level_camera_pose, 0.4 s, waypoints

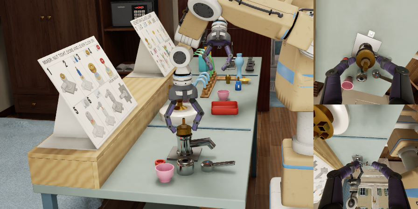R 210 369 1609, -13 82 -56, 97 0 -24, 30, tips 0 -24 146, 0 23 147. L 62 493 1307, 0 100 0, 99 0 14, 51, tips 0 34 146, 0 -33 147. Base. Camera 589, -2 30 95, 100 5 0
R553592652487582444597500476030t500500500i500500500 L515623577500600500599500514051t500500500i500500500 B500500500

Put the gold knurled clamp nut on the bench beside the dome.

R553592652487582444597500476031i500501500 L515623577500600500599500514046t500496500i500505500
